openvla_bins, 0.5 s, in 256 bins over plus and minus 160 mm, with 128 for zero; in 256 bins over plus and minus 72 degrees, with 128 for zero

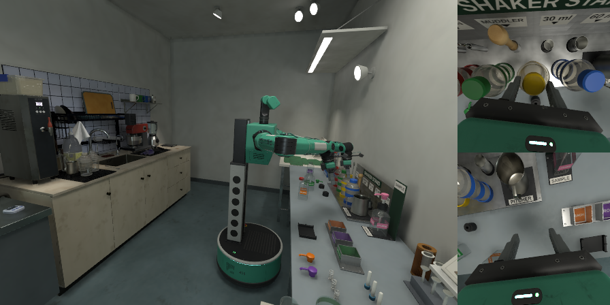R 616 169 1216, 22 97 13, -27 18 -94, 64. L 873 169 1481, 15 98 10, -49 16 -85, 55. Base. Camera 605, 4 -98 -20

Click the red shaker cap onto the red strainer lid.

128 128 128 128 128 128 148 125 104 130 128 127 128 149 128 128 128
